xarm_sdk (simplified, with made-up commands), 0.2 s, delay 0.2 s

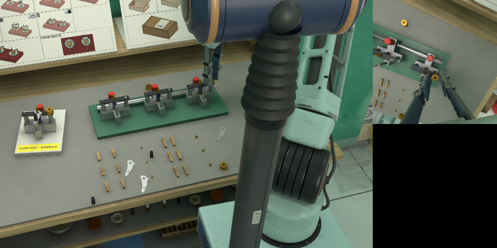R 569 -1 105, 0 0 -100, 66 -75 0, 25. Camera -565 379 979, 72 -20 -66, -24 -97 2
arm.set_servo_cartesian([568.7, -1.2, 105.3, -179.8, 0.1, 41.3])
arm.set_gripper_position(153)

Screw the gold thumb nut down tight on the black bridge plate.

arm.set_servo_cartesian([568.3, -2.2, 104.7, -179.9, -0.2, 95.1])
